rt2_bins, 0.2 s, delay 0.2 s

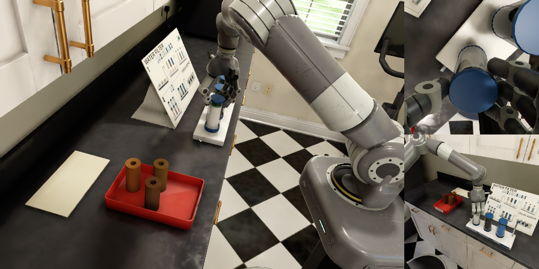R 344 -490 1082, 0 0 -100, -91 -42 0, 53, tips 0 -37 176, 30 27 176, 0 40 178, -30 27 176. Camera 518 470 1640, -12 -79 -60, -99 4 14

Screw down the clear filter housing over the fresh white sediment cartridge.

0 128 128 128 127 128 44 191 128 128 128 128 128 128 128 128 128 128 128 128
